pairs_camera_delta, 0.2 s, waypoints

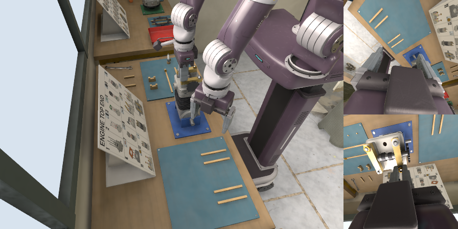R 43 -145 811, 2 66 75, 21 73 -65, 12. L 115 19 654, 2 66 75, -83 -41 38, 94. Base. Camera 787, -2 -66 -75

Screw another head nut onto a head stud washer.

R: position x=+0 y=+1 z=+2 rotation rx=+0.1 ry=+0.5 rz=+0.6 grip=-4 | L: position x=+0 y=+0 z=+0 | base forward=+0 left=+0 turn_left=+0.0
